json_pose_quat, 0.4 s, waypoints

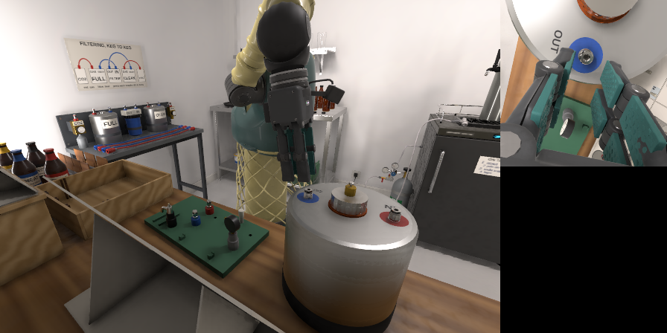R 788 -312 1052, 15 11 -98, 68 -74 2, 28. Camera 1137 -520 1219, -88 28 -38, 31 95 -1
{"arm": {"position": [0.788, -0.312, 1.052], "rotation": [0.025, -0.927, -0.362, -0.093], "gripper": 0.028}}

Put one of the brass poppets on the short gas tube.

{"arm": {"position": [0.740, -0.339, 1.109], "rotation": [-0.029, -0.950, -0.231, -0.208]}}
